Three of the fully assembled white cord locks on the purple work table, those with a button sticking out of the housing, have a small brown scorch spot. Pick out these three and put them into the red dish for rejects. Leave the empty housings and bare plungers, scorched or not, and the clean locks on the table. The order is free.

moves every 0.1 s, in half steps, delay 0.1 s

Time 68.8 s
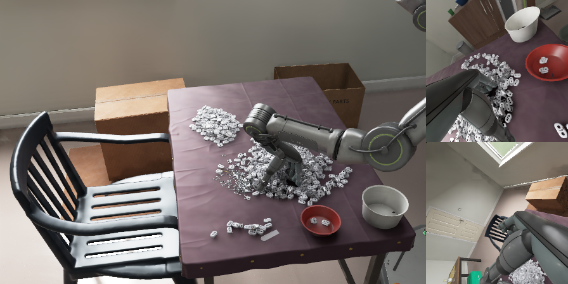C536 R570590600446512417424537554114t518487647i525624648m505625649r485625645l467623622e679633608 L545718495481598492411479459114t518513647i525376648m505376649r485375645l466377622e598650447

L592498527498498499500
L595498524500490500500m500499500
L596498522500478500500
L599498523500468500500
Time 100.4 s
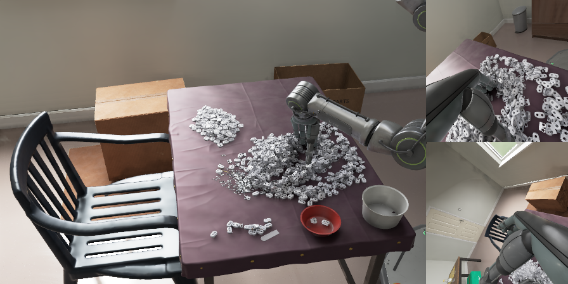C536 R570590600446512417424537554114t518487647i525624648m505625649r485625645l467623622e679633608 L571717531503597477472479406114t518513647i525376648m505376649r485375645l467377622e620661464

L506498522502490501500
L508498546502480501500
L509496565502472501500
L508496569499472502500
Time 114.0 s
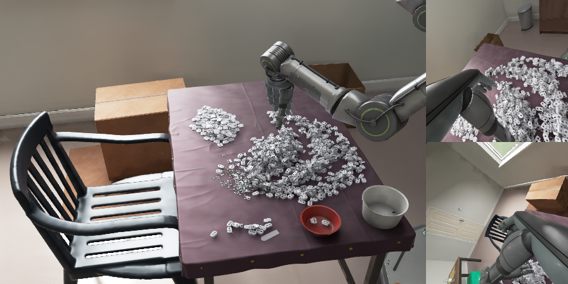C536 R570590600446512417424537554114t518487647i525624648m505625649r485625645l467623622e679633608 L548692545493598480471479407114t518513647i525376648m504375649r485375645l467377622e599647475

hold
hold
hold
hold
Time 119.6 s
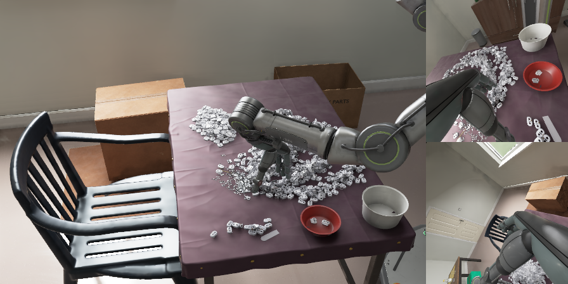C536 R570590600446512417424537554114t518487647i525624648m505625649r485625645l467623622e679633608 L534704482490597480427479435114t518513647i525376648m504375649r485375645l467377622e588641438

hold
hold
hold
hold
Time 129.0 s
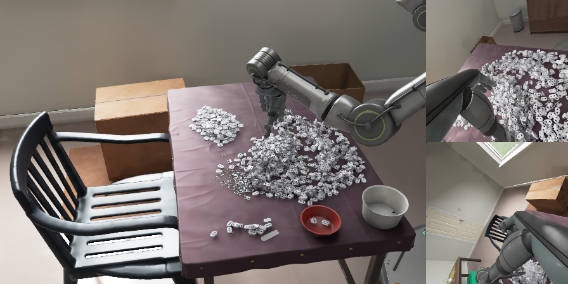C536 R570590600446512417424537554114t518487647i525624648m505625649r485625645l467623622e679633608 L539691531492598481462479410114t518513647i525376648m505375649r485375645l467377622e592644465

hold
hold
hold
hold
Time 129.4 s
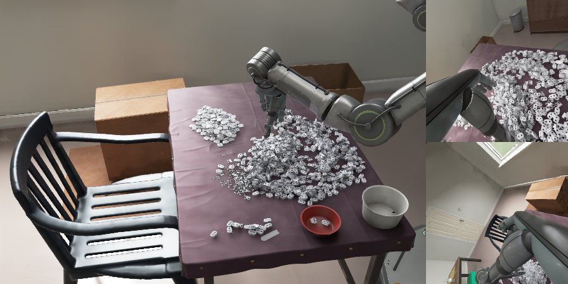C536 R570590600446512417424537554114t518487647i525624648m505625649r485625645l467623622e679633608 L539691531492598481462479410114t518513647i525376648m505375649r485375645l467377622e592644465

hold
hold
hold
hold
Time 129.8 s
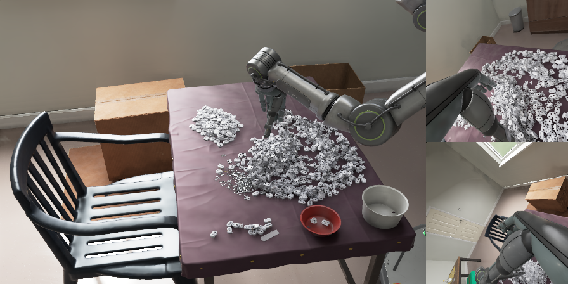C536 R570590600446512417424537554114t518487647i525624648m505625649r485625645l467623622e679633608 L539691531492598481462479410114t518513647i525376648m505375649r485375645l467377622e592644465

hold
hold
hold
hold
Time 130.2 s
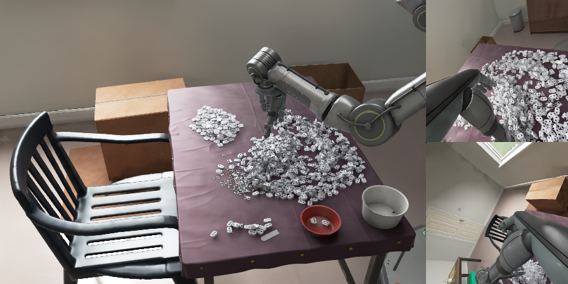C536 R570590600446512417424537554114t518487647i525624648m505625649r485625645l467623622e679633608 L539691531492598481462479410114t518513647i525376648m505375649r485375645l467377622e592644465

hold
hold
hold
hold
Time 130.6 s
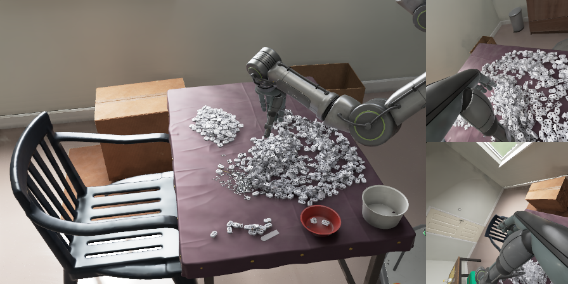C536 R570590600446512417424537554114t518487647i525624648m505625649r485625645l467623622e679633608 L539691531492598481462479410114t518513647i525376648m505375649r485375645l467377622e592644465

hold
hold
hold
hold
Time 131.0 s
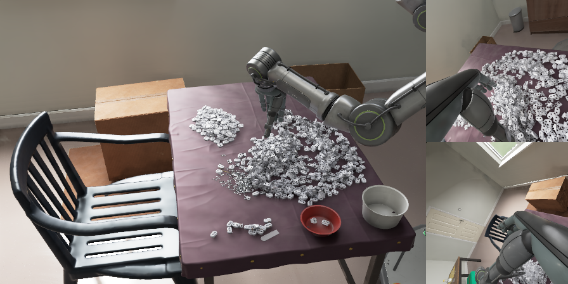C536 R570590600446512417424537554114t518487647i525624648m505625649r485625645l467623622e679633608 L539691531492598481462479410114t518513647i525376648m505375649r485375645l467377622e592644465

hold
hold
hold
hold
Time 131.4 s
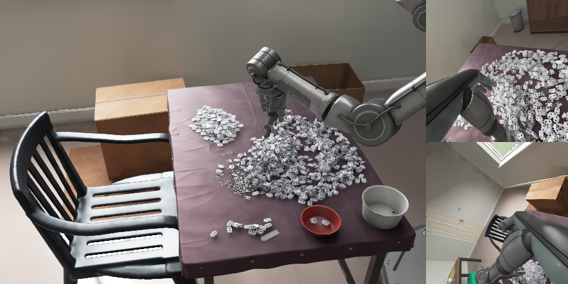C536 R570590600446512417424537554114t518487647i525624648m505625649r485625645l467623622e679633608 L539691531492598481462479410114t518513647i525376648m505375649r485375645l467377622e592644465

hold
hold
hold
hold
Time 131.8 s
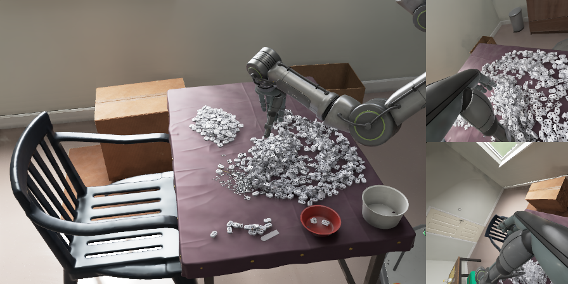C536 R570590600446512417424537554114t518487647i525624648m505625649r485625645l467623622e679633608 L539691531492598481462479410114t518513647i525376648m505375649r485375645l467377622e592644465

hold
hold
hold
hold
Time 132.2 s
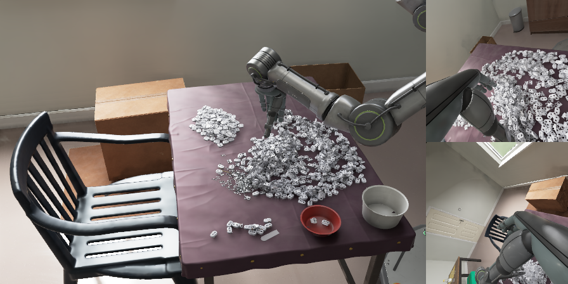C536 R570590600446512417424537554114t518487647i525624648m505625649r485625645l467623622e679633608 L539691531492598481462479410114t518513647i525376648m505375649r485375645l467377622e592644465

hold
hold
hold
hold
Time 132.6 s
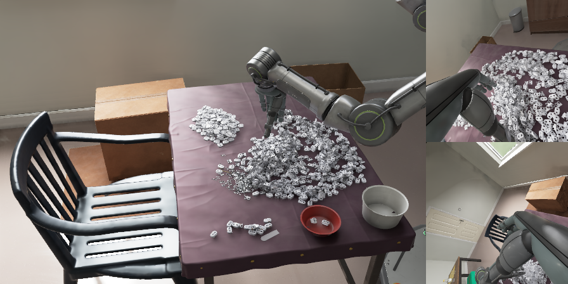C536 R570590600446512417424537554114t518487647i525624648m505625649r485625645l467623622e679633608 L539691531492598481462479410114t518513647i525376648m505375649r485375645l467377622e592644465

hold
hold
hold
hold
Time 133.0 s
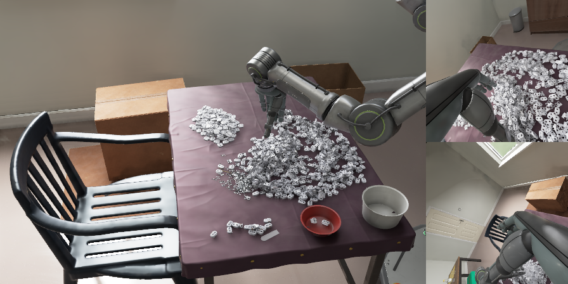C536 R570590600446512417424537554114t518487647i525624648m505625649r485625645l467623622e679633608 L539691531492598481462479410114t518513647i525376648m505375649r485375645l467377622e592644465

hold
hold
hold
hold
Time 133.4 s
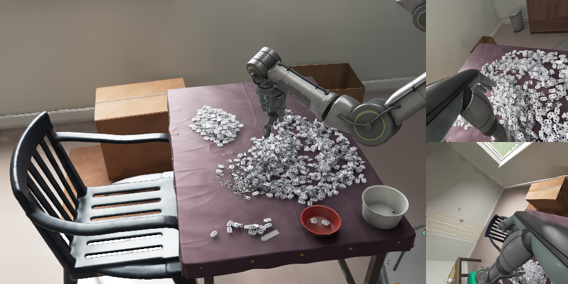C536 R570590600446512417424537554114t518487647i525624648m505625649r485625645l467623622e679633608 L539691531492598481462479410114t518513647i525376648m505375649r485375645l467377622e592644465

hold
hold
hold
hold
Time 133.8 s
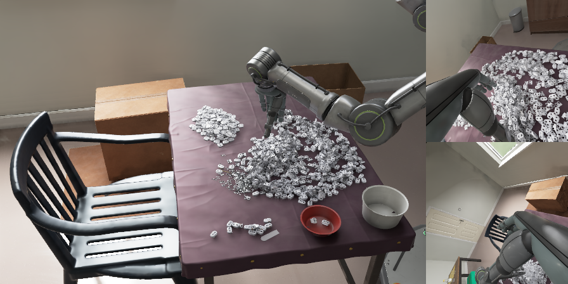C536 R570590600446512417424537554114t518487647i525624648m505625649r485625645l467623622e679633608 L539691531492598481462479410114t518513647i525376648m505375649r485375645l467377622e592644465

hold
hold
hold
hold
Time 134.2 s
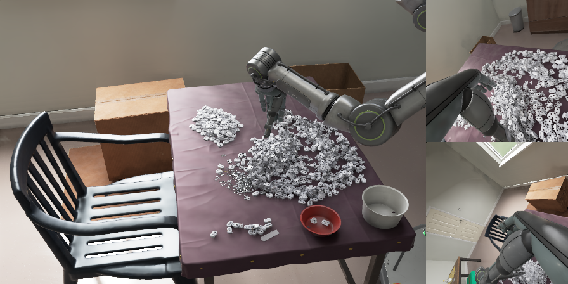C536 R570590600446512417424537554114t518487647i525624648m505625649r485625645l467623622e679633608 L539691531492598481462479410114t518513647i525376648m505375649r485375645l467377622e592644465

hold
hold
hold
hold
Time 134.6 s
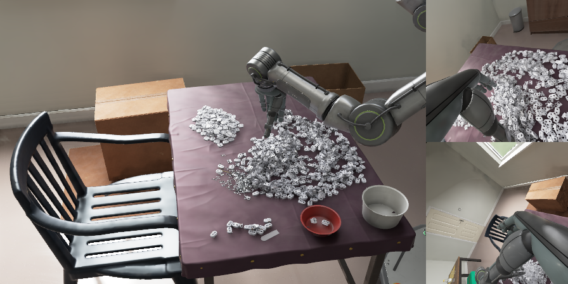C536 R570590600446512417424537554114t518487647i525624648m505625649r485625645l467623622e679633608 L539691531492598481462479410114t518513647i525376648m505375649r485375645l467377622e592644465

hold
hold
hold
hold
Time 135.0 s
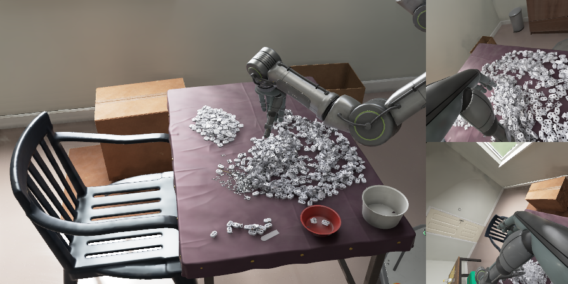C536 R570590600446512417424537554114t518487647i525624648m505625649r485625645l467623622e679633608 L539691531492598481462479410114t518513647i525376648m505375649r485375645l467377622e592644465

hold
hold
hold
hold
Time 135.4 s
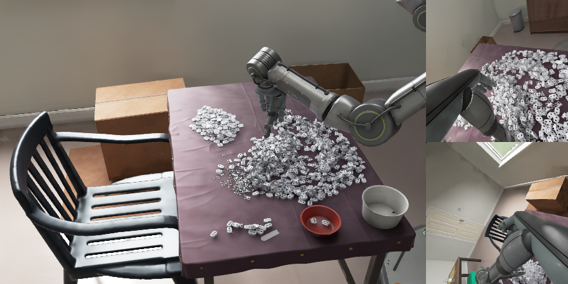C536 R570590600446512417424537554114t518487647i525624648m505625649r485625645l467623622e679633608 L539691531492598481462479410114t518513647i525376648m505375649r485375645l467377622e592644465

hold
hold
hold
hold
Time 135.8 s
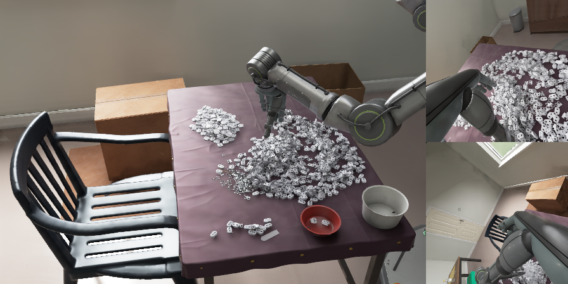C536 R570590600446512417424537554114t518487647i525624648m505625649r485625645l467623622e679633608 L539691531492598481462479410114t518513647i525376648m505375649r485375645l467377622e592644465

hold
hold
hold
hold
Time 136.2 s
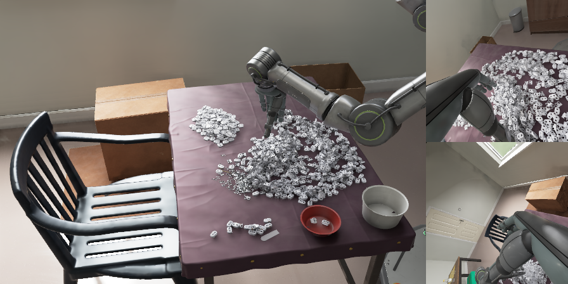C536 R570590600446512417424537554114t518487647i525624648m505625649r485625645l467623622e679633608 L539691531492598481462479410114t518513647i525376648m505375649r485375645l467377622e592644465

hold
hold
hold
hold
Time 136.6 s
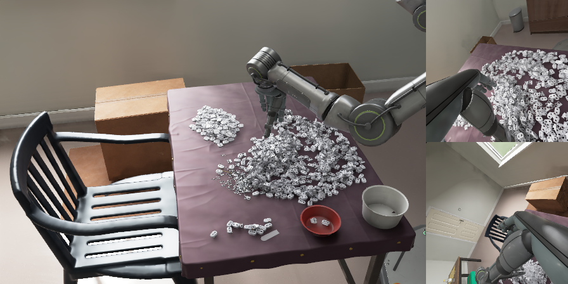C536 R570590600446512417424537554114t518487647i525624648m505625649r485625645l467623622e679633608 L539691531492598481462479410114t518513647i525376648m505375649r485375645l467377622e592644465

hold
hold
hold
hold
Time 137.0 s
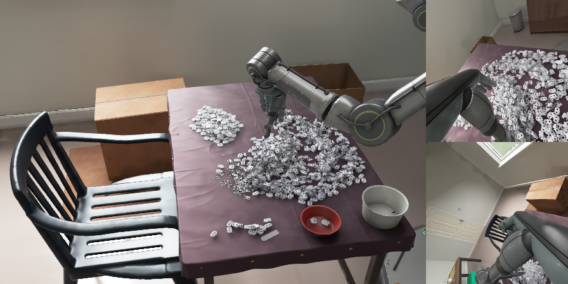C536 R570590600446512417424537554114t518487647i525624648m505625649r485625645l467623622e679633608 L539691531492598481462479410114t518513647i525376648m505375649r485375645l467377622e592644465

hold
hold
hold
hold
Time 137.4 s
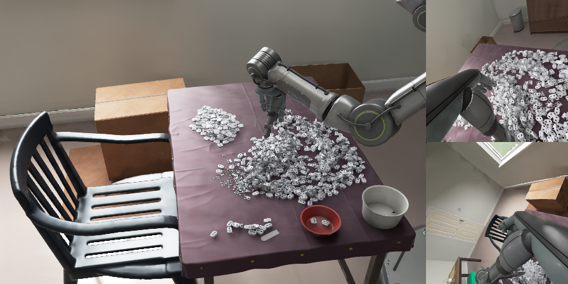C536 R570590600446512417424537554114t518487647i525624648m505625649r485625645l467623622e679633608 L539691531492598481462479410114t518513647i525376648m505375649r485375645l467377622e592644465

hold
hold
hold
hold
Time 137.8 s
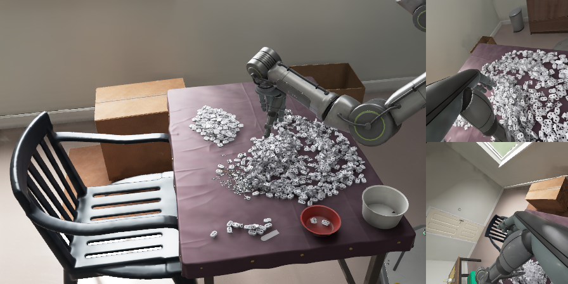C536 R570590600446512417424537554114t518487647i525624648m505625649r485625645l467623622e679633608 L539691531492598481462479410114t518513647i525376648m505375649r485375645l467377622e592644465

hold
hold
hold
hold
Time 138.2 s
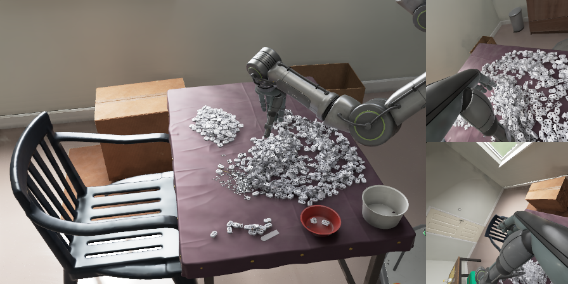C536 R570590600446512417424537554114t518487647i525624648m505625649r485625645l467623622e679633608 L539691531492598481462479410114t518513647i525376648m505375649r485375645l467377622e592644465

hold
hold
hold
hold
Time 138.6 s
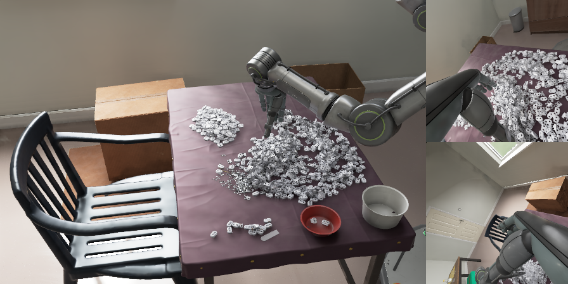C536 R570590600446512417424537554114t518487647i525624648m505625649r485625645l467623622e679633608 L539691531492598481462479410114t518513647i525376648m505375649r485375645l467377622e592644465

hold
hold
hold
hold
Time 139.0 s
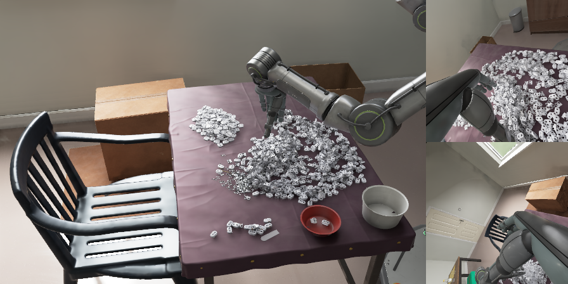C536 R570590600446512417424537554114t518487647i525624648m505625649r485625645l467623622e679633608 L539691531492598481462479410114t518513647i525376648m505375649r485375645l467377622e592644465

hold
hold
hold
hold
